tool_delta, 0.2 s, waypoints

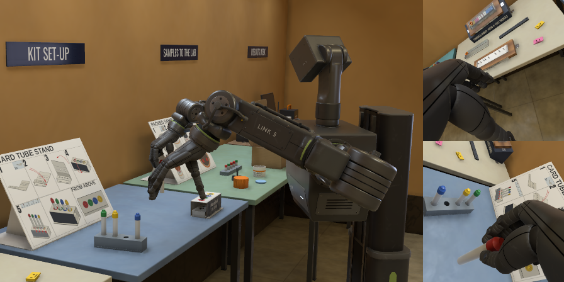R -150 387 1814, -1 100 0, -91 -1 -42, 7, tips 13 28 104, 20 48 105, 5 48 105, -9 36 47, -18 35 42. L -61 303 1158, 1 100 0, 100 -1 -5, 81, tips 12 10 103, 18 -89 104, 3 -90 105, -10 -90 102, -24 -88 86. Base. Camera 605, 0 16 99, 100 -2 0

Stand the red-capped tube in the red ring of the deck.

R463438500500500517493t502514495i498492497m500495497r501499501l500500500 L500500500500500501500t500500500i500501501m500500500r500501500l500500500 B500501500
